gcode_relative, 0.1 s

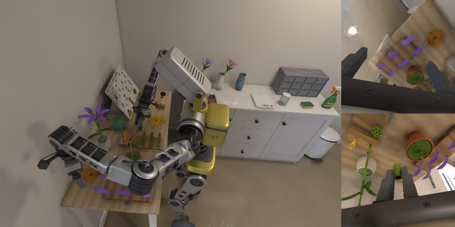R 365 30 250, 23 34 -91, -82 57 0, 15. L 440 440 350, 0 0 -100, 64 -76 0, 110. Base. Camera 25 753 1031, 15 -73 -66, -97 -23 4

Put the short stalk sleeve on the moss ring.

T1 G91 G1 X-5.1 Y22.5 Z5.4 A-0.3 B0.0 C-1.0 S13.1
